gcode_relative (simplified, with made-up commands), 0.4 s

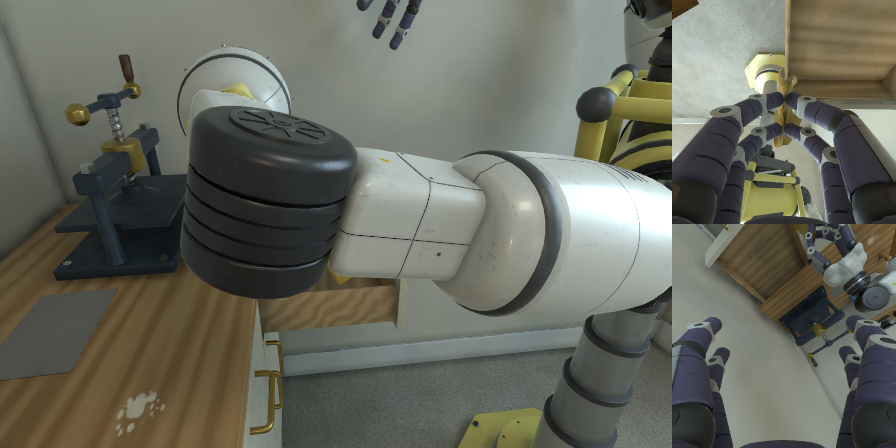R 654 87 1360, 39 42 -82, -20 91 36, 202, tips 29 -117 235, 29 116 235, -29 116 235, -29 -116 235. L 554 367 957, -34 -33 -88, 70 -71 0, 1, tips 29 14 235, 29 -12 236, -29 -14 233, -29 13 233. Camera 82 948 1350, 56 -69 -46, -78 -62 -1

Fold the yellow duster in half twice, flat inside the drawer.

T2 G91 G1 X3.7 Y5.7 Z-27.4 A-2.4 B2.0 C0.4 S0.1
